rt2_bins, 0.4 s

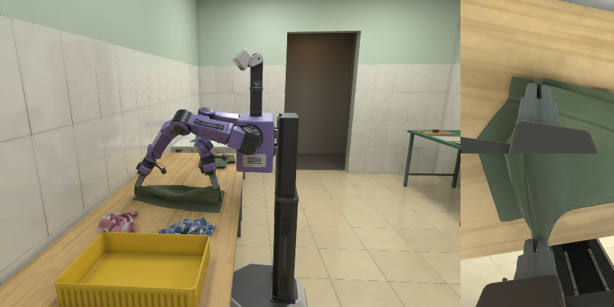R 236 133 115, -26 -1 -97, 7 -100 0, 3. L 669 69 80, 49 3 -87, 7 -100 0, 3. Base. Camera -32 1480 616, 14 -96 -24, -99 -14 -1

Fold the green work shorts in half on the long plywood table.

0 130 84 167 128 130 128 240 130 101 153 128 126 128 240 128 128 128
